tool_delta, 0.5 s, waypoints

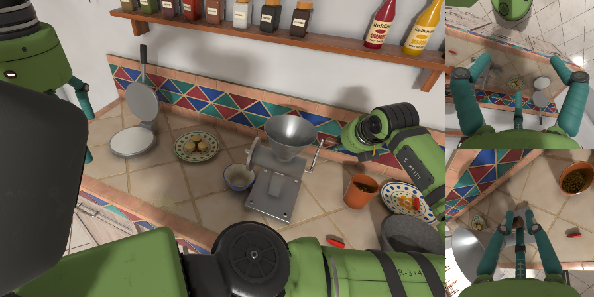R 345 447 513, 7 79 61, 93 16 -32, 25. L -215 223 255, 0 100 0, -94 0 -34, 102. Camera 718, 1 67 74, 100 -1 0

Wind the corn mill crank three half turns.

R392491456491491500490 L500502500500500500500
